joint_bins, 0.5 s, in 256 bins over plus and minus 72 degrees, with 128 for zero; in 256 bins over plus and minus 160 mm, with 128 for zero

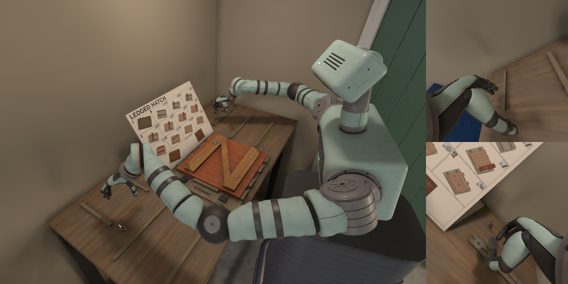R joints 41 77 -23 92 78 -73 56, 595 -457 81, 3 -1 -100, 98 -21 3, 12, tips 14 22 90, 15 55 91, 5 37 55. L joints 78 35 -33 59 58 -96 76, 740 240 108, 1 0 -100, -93 -37 -1, 74, tips 12 4 104, 18 -82 105, 3 -83 105. Torso joints 164. Base. Camera 299 632 713, 23 -76 -60, -95 -30 1

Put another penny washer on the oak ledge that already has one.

137 120 118 156 120 106 162 0 129 130 128 128 126 128 128 128 126 128 128 128 128 128 128 128 235 128 128 128 128 128 128 128 128 128 128 128 128 128
